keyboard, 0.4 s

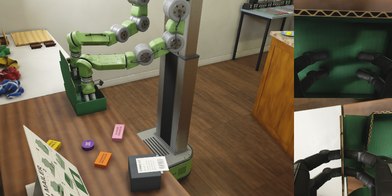R -401 705 1469, -12 97 22, 45 25 -86, 0, tips 19 -6 130, 18 7 131, -18 7 131, -18 -7 131. L -301 798 1290, -1 100 0, 46 0 -89, 49, tips 19 32 132, 18 -32 132, -18 -33 132, -18 33 132. Base. Camera 800, 2 50 87, 100 -3 0

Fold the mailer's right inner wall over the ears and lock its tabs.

R> a10 f4 w18 k5 l3 z2 thumb 0 -12 7 index 0 22 13 middle 0 22 14 ring 0 -20 12 L> z9 thumb 0 0 -1
